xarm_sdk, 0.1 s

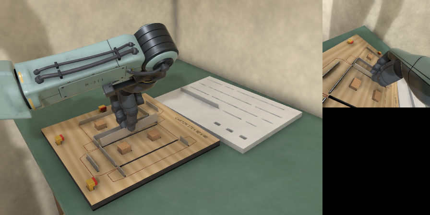R 497 -17 54, 6 4 -100, 22 97 5, 0, tips 20 47 148, 31 62 150, 9 63 149, -14 52 68. Base. Camera 110 -535 447, 61 63 -48, 70 -72 -5
arm.set_servo_cartesian([496.8, -16.7, 53.7, 176.9, 2.9, 167.3])
arm.set_gripper_position(0)
arm.move_thumb(19.7, 46.5, 148.2)
arm.move_index(31.0, 62.0, 149.9)
arm.move_middle(8.6, 62.9, 149.4)
arm.move_ring(-13.5, 52.2, 67.7)
base.move(0.0, 0.0, 0.0)

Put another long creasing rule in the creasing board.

arm.set_servo_cartesian([496.2, -14.6, 49.6, 176.9, 2.9, 167.1])
arm.move_thumb(20.7, 61.4, 143.1)
arm.move_index(28.2, 53.8, 147.0)
arm.move_middle(7.8, 56.1, 146.5)
arm.move_ring(-13.5, 52.3, 67.8)
